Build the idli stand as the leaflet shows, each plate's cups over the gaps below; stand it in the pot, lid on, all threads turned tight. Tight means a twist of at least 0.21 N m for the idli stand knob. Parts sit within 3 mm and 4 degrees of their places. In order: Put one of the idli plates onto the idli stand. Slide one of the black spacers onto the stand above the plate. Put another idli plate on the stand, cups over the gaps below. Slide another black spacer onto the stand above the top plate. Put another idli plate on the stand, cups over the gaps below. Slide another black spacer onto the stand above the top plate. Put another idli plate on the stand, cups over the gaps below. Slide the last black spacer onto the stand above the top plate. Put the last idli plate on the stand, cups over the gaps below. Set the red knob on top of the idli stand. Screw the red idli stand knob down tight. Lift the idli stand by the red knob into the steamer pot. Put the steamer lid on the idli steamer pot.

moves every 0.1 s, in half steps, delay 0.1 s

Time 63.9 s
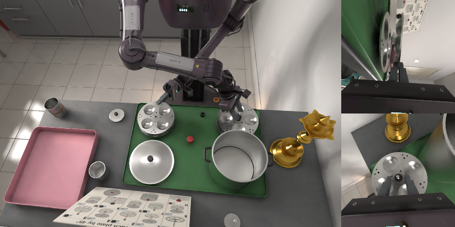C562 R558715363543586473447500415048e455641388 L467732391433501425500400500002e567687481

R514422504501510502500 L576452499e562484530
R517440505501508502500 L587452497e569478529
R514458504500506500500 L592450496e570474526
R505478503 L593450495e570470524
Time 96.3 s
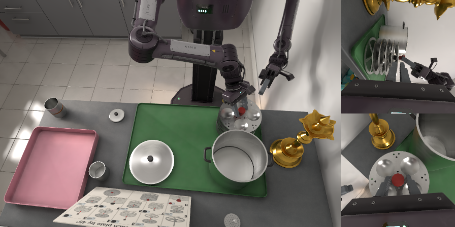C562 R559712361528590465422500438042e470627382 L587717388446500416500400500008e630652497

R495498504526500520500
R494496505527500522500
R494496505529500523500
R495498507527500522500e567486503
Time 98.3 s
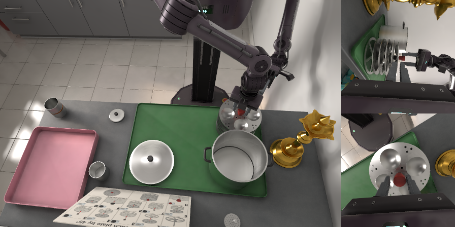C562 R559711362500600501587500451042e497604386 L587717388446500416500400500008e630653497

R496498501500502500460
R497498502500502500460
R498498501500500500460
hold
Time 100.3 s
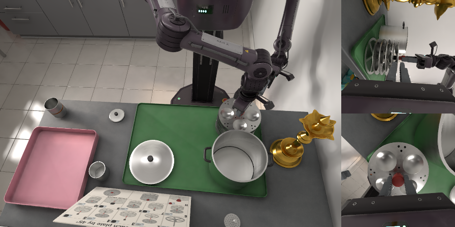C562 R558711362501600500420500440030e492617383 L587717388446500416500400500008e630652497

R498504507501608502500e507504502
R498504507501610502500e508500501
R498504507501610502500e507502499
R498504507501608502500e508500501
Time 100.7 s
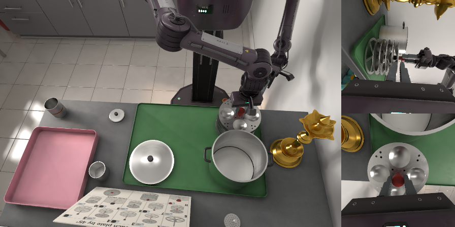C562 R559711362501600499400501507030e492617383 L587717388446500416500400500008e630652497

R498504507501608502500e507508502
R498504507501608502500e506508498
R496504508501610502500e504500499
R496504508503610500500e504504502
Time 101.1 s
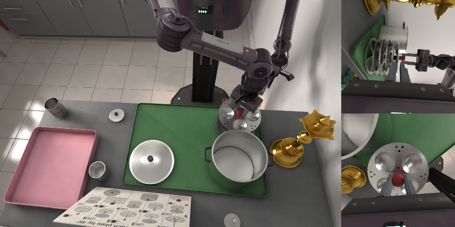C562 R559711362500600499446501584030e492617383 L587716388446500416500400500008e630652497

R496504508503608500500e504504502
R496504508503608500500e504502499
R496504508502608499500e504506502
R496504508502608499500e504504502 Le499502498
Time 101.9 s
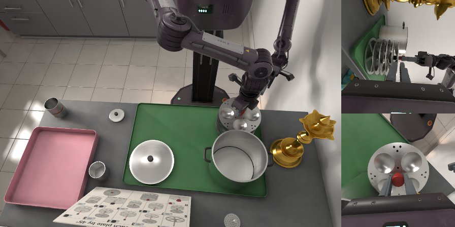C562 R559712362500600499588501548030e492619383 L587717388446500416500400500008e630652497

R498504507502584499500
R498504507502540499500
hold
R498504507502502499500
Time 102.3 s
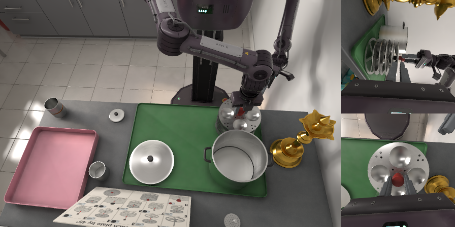C562 R559712362499600500600501502030e492622383 L587717388446500416500400500008e630652497

hold
hold
R498504507502500499510
hold
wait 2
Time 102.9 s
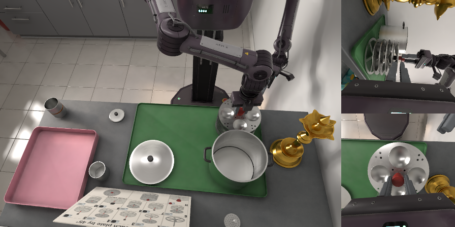C562 R559712362500600500600500501030e491622383 L587717388446500416500400500008e630652497

hold
R498498504
R498498504500476500500
R500498503500432500500e510480500
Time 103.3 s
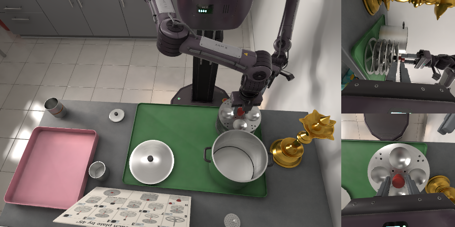C562 R558712362500600500600500501040e491623383 L587717388446500416500400500008e630652497

R500498503500402500500
R497498502500394500500
R497498502500392500500e510468503
R497498502500392500500
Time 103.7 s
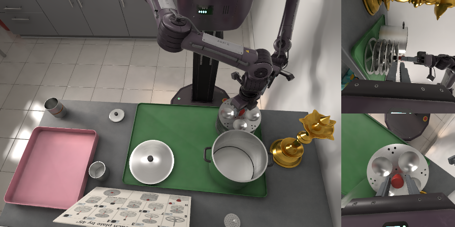C562 R559712362500600500579500561040e493618383 L587716388446500416500400500008e630653497

R498498501500392500500e515466506
R498498501500394500500
R498496501500394500500
R497498502500392500500e505488503
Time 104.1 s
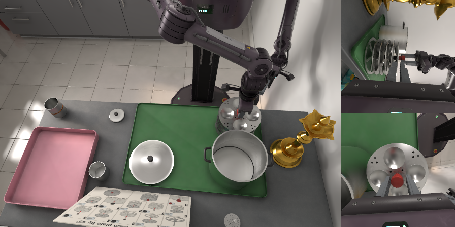C562 R558712362499600500499500600040e496609385 L587717388446500416500400500008e630652497

R497498502500392500500e500502500
R497498502502394499500e500500500
R498498501502392499500e503502500
R500498503499392498500e503502500
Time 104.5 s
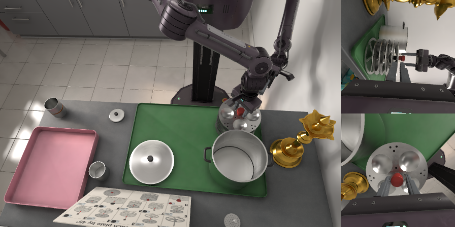C562 R558712362500600500433500574040e496608385 L587717388446500416500400500008e630652497

R500498503499394498500e503502500
R497498502500392500500e503502500
R497498502500392500500e503502500
R500498503499392498500e503502500
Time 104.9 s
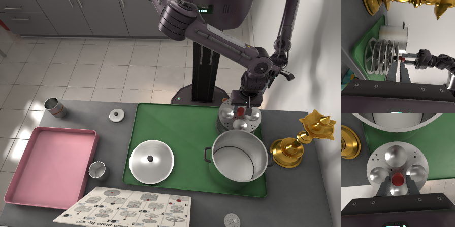C562 R558712362500600500400500491040e495608385 L587717388446500416500400500008e630652497

R500498503499392498500e504496502
R497498502500394500500e504498502
R497498502500394500500e503502500
R500498503500392500500e503502500
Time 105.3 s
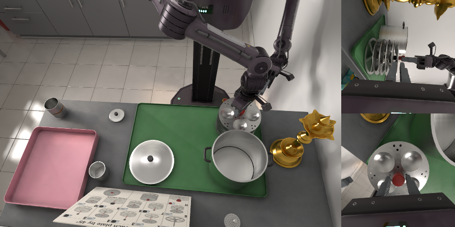C562 R558712362500600500431500428040e496608385 L587717388446500416500400500008e630653497

R498498501500392500500e503502500
R498500501500392500500e503502500
R498498501500392500500e500502500
R498498504500392500500e500502500
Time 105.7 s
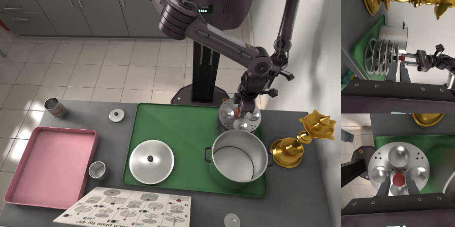C562 R558712362500600500517500401040e496608385 L587717388446500416500400500008e630652497

R498498504502394499500e504496502
R498498501500394500500
R498498501500416500500
R498498504500460500500
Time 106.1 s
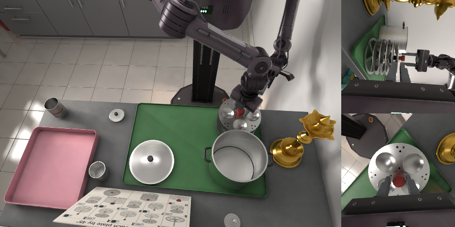C562 R558712362500600500582500443040e497605386 L587717388446500416500400500008e630652497

hold
hold
R497498500500502500460
hold
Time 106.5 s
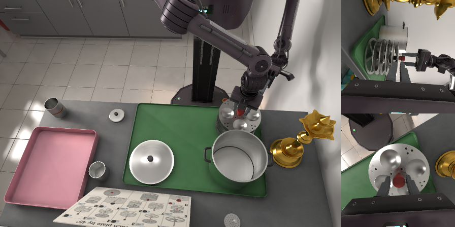C562 R558711362500600500587500451040e497604386 L587717388446500416500400500008e630653497

hold
hold
hold
hold
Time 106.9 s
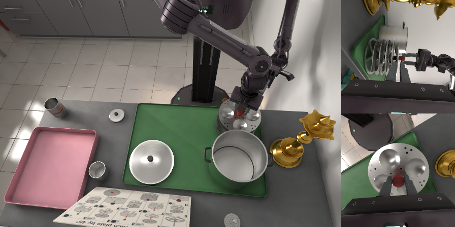C562 R559711362500600500587500451031e498604386 L587717388446500416500400500008e630653497

R497500505499524498500
R497500505500568500500
R497502505500598500500
R497502505500608500500
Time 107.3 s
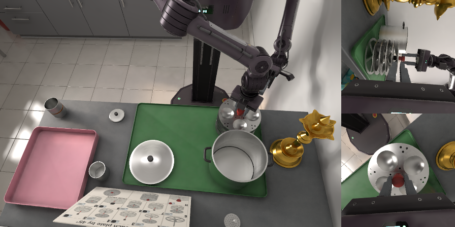C562 R559711362500600500566500425030e496608385 L587717388446500416500400500008e630652497

R497502505500610500500
R497504505499608498500
R497504505500608500500
R497504505500608500500
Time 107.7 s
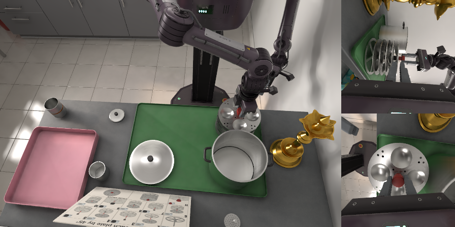C562 R559711362500600500500500400030e493614384 L587717388446500416500400500008e630652497

R496504508500610500500e496520498
R496504508500610500500e503504500 Le502502496
R496504508500608500500e504506502
R497504510500608500500e506506501 Le500500500
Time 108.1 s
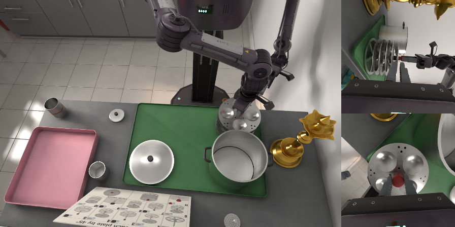C562 R558712361500600500420500440030e492618383 L587717388446500416500400500008e630652496

R499504508501610502500e508500501 Le500508503
R499504508501610502500e508508501
R499504508501608502500e507504499
R501504507501608502500e507502502 Le500502497
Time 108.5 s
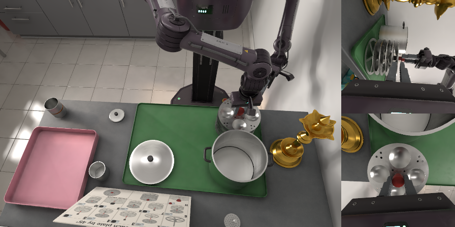C562 R558712361500600499400500508030e492618383 L586717388446500416500400500008e630652497

R501504507501608502500e507504502 Le502502496
R501504507503608500500e507502499
R502504509502608499500e507502502 Le502500499
R503504508502608499500e503508500
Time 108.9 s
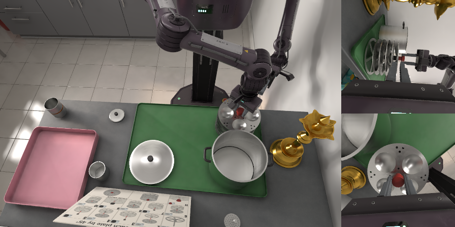C562 R558712362500600499438500578030e492618383 L587716388446500416500400500008e630652497

R502504506502608499500e503506500
R502504506502608499500e506500501 Le500498500
R502504506502610499500e503502500
R502504506502610499500e502502499
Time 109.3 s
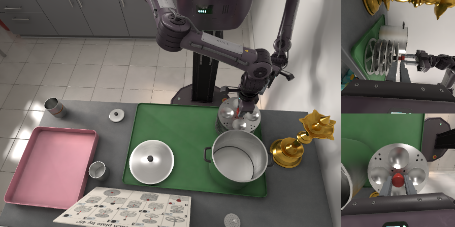C562 R558712362499600500525501597030e492617383 L587716388446500416500400500008e631652497

R504504505502608499500e503508500
R504504505502608499500e503506500
R502504503499610498500
R502504503499608498500
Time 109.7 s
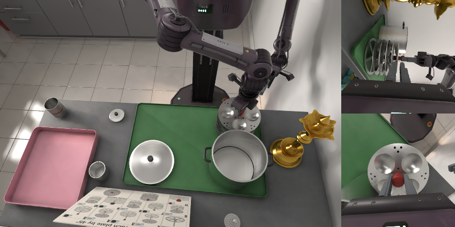C562 R558712362499600500583500556030e493618383 L586717388446500416500400500008e631652497

R502504503500584500500e497522500
R501504504500540500500 Le500502500
R500504503499510498500e502502499
hold
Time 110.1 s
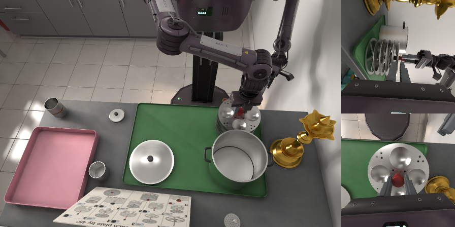C562 R558712362499600500600501502030e492621383 L587717388446500416500400500008e631653497

hold
hold
R500504503500500500510
hold
hold
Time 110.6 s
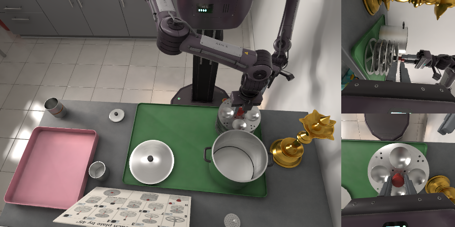C562 R558712362500600500600500501030e492621383 L587717388446500416500400500008e630652497

hold
hold
hold
R498498504499476498500
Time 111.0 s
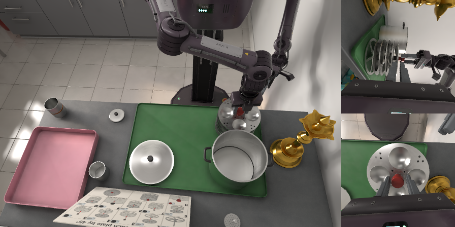C562 R558712362499600500600501501040e492622383 L587717388446500416500400500008e630652497

R498498504499432498500
R498498501500402500500
R498498501500394500500
R498498501500394500500e514466504
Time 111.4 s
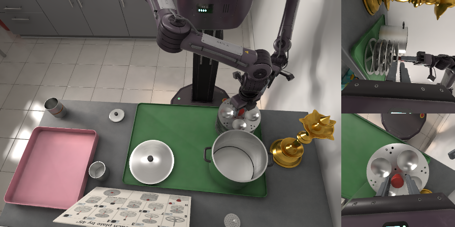C562 R558712362500600500579500561040e492617383 L587717388446500416500400500008e630652497

R498498501500392500500
R498496504500392500500
R498498504500394500500
R497498502500394500500
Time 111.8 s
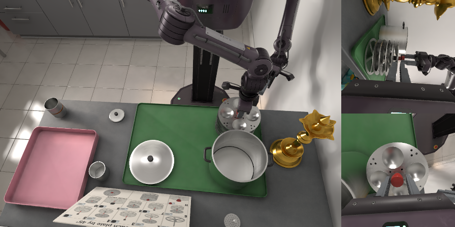C562 R558712362500600500509500600040e495610384 L587717388446500416500400500008e630652497

R498498501500392500500e504496502
R498498501500392500500e503506500
R497498502500392500500e503502500
R498498501500392500500e504496502
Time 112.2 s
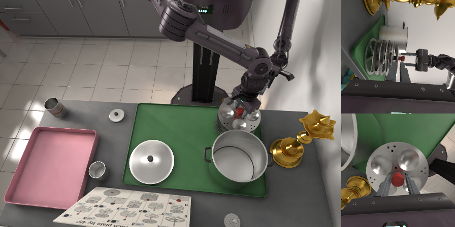C562 R558712362500600500433500574040e495609385 L587717388446500416500400500008e630652497

R498498501500394500500e503502500
R500498503500392500500e500502500
R498498504500392500500e500500500
R497498502500394500500e500500500
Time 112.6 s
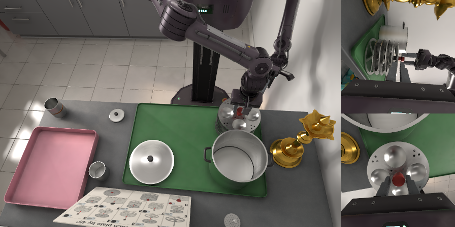C562 R558712362499600500400499501040e496609385 L587717388446500416500400500008e630652497

R498498501500392500500e500502500
R498500501502392499500
R498498501502392499500e504494502
R500496503499392498500e500500500
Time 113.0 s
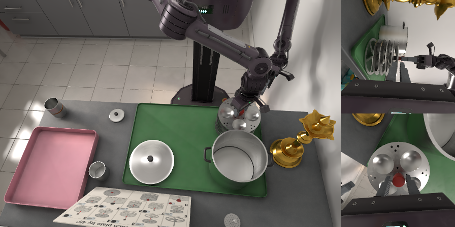C562 R558712362500600500424500435040e496608385 L587717388446500416500400500008e631652497

R498498504499394498500e499506498
R497498502500394500500e503502500
R498498501500392500500e504496502
R500500503500392500500e503502500
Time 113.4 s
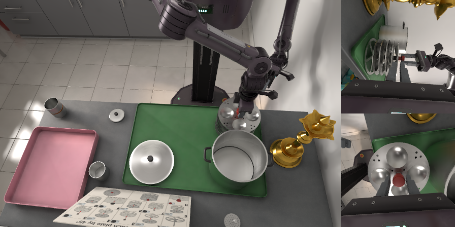C562 R558712362500600500496500400040e496608385 L587717388446500416500400500008e630652497

R498498504500392500500e499508498
R497498502500392500500
R497498502500394500500
R500498503500418500500
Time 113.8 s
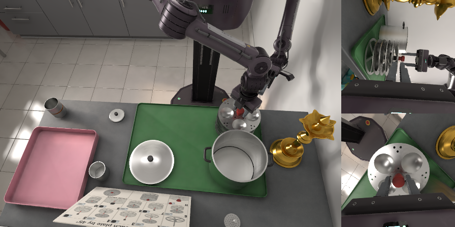C562 R558712362500600500577500436040e497605386 L587717388446500416500400500008e631652497

R500498503500460500500
hold
hold
R496498501500502500460
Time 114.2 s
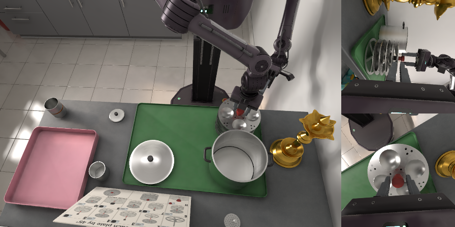C562 R559712362500600500587500451040e498604386 L587717388446500416500400500008e631652497

hold
hold
hold
hold
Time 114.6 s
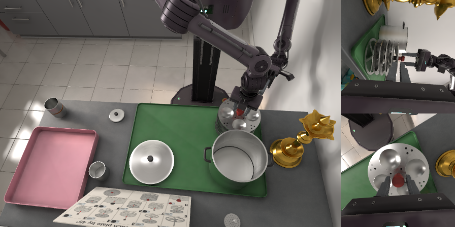C562 R558712362500600500587500450033e498604386 L587717388446500416500400500008e631652497

hold
R500500503500524500500
R500500503500568500500
R500502503500598500500
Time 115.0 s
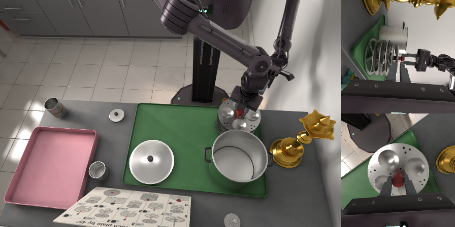C562 R558712362500600500579500438030e497604386 L587717388446500416500400500008e631652497

R498502504500606500500
R498504504499608498500
R498504504499608498500
R497504505500608500500
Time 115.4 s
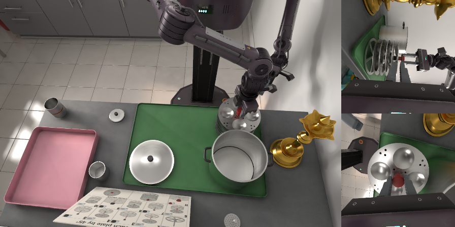C562 R559712362500600500510500400030e494612384 L587717388446500416500400500008e630652497

R497504505500608500500
R497506505500608500500e496524498
R498506507500608500500e500506497
R498506507500608500500e502506499
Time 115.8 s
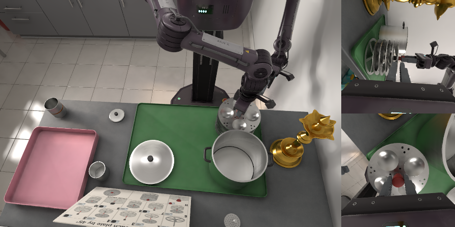C562 R558712362500600500434500425030e492618383 L587717388446500416500400500008e631652497

R498506507500608500500e503506500 Le502502496
R499506508500608500500e503504500
R499506508500606500500e503506500
R499506508501606502500e507504499
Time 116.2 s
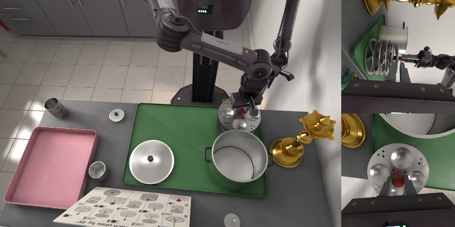C562 R558712361500600499400500508030e492618383 L587717388446500416500400500008e631652497

R500506510501608502500e508502501
R502506509501608502500e507508499
R502506509502608499500e503506500
R502506509502608499500e504500502
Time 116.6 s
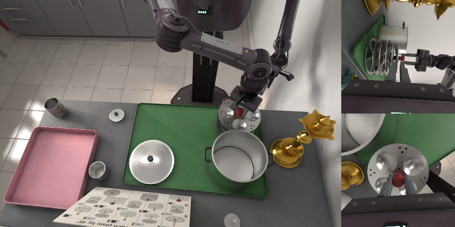C562 R558712362500600499430500572030e492618383 L586717388446500416500400500008e631653497

R503506508502608499500e507504502 Le497504500
R503506508502608499500e504504502
R503506508502606499500e502510499
R504506505502606499500e503506500
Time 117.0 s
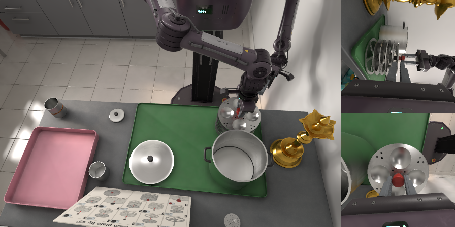C562 R558712362499600500505501600030e492618383 L587717388446500416500400500008e630653497

R504506505502608499500e504500499
R504506505502608499500e503506500
R502506503500608500500e503510500
R502506503499608498500e499514496
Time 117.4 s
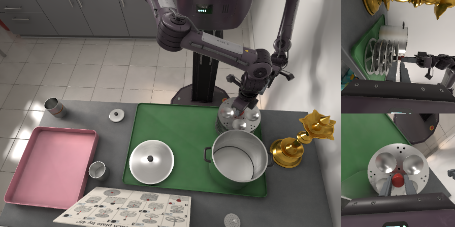C562 R558712362499600500583501556030e493618383 L587717388446500416500400500008e630653497

R502506503499608498500
R501506502500584500500
R501504502500540500500
hold
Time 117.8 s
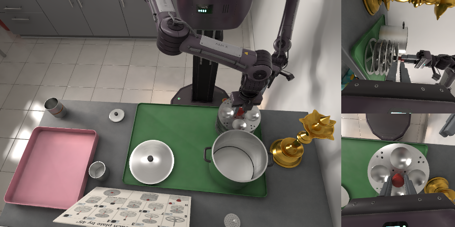C562 R558712362500600500600500502030e492622383 L587717388446500416500400500008e630652497

hold
R501504502499500498510
hold
R501504502500498500500
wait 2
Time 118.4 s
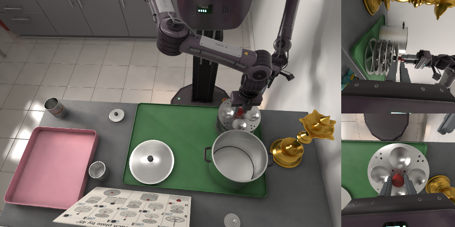C562 R558712362500600500600500501039e492622383 L587717388446500416500400500008e630652497

hold
R497498505499492498500
R495498504499454498500
R497498502500414500500e510474500
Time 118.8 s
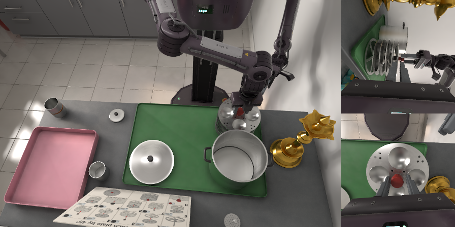C562 R558713362500600500600500508040e491622383 L587717388446500416500400500008e630652497

R498498501500396500500
R500498503500392500500e512466503
R498498501500392500500
R498498501500392500500
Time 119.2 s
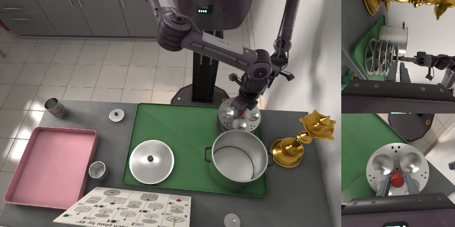C562 R559712362500600500565500576040e494614384 L587716388446500416500400500008e630652497

R497500502500394500500e516468508
R497498502500394500500e516474508
R497496502500392500500e508488504
R498498501499392498500e504494502
